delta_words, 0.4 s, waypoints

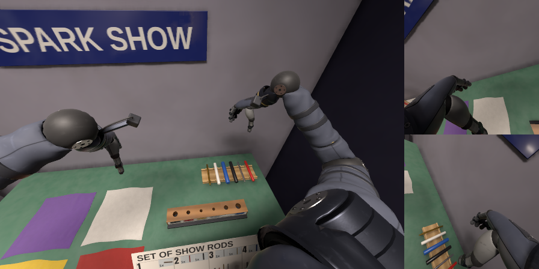R 162 333 466, 2 100 3, -64 -2 77, 77, tips 15 1 124, 21 92 125, 4 94 125, -12 94 122, -28 96 106. L -277 347 294, 0 100 0, 50 0 -86, 96, tips 15 12 123, 21 -106 124, 4 -106 125, -13 -107 122, -28 -104 102. Base. Head -30 40. Camera 1551, 0 64 77, 100 0 0

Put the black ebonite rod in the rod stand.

R right 10 down 57 near 3 tipaway 3 ccw 14 tipright 1 close 36t500519500i500481500m500480500r500480500l500481503 L right 0 B500500500
